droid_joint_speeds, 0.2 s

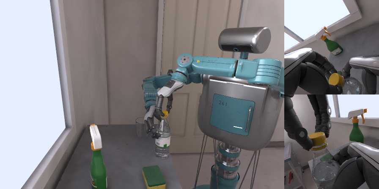R joints 55 64 -56 115 -107 32 -115, 515 -167 121, 3 79 -61, 100 -3 0, 54, tips 15 11 124, 21 79 125, 4 80 125. L joints 116 -16 -93 64 74 -80 75, 513 -164 219, 0 0 -100, -99 12 0, 26, tips 14 -26 125, 21 -67 126, 4 -67 125. Torso joints 313. Camera 1099 224 511, -72 -63 -30, -66 75 2

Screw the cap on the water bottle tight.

[0.00, 0.00, 0.00, 0.00, 0.00, 0.00, 0.00, 0.59, 0.000, 0.000, 0.000, 0.000, 0.000, 0.000, 0.000, 0.000, 0.000, -0.23, 0.46, 0.24, 0.40, 0.05, 0.65, -1.34, 0.92, 0.008, -0.087, -0.040, -0.001, 0.062, -0.024, 0.000, 0.033, -0.013, 0.000]
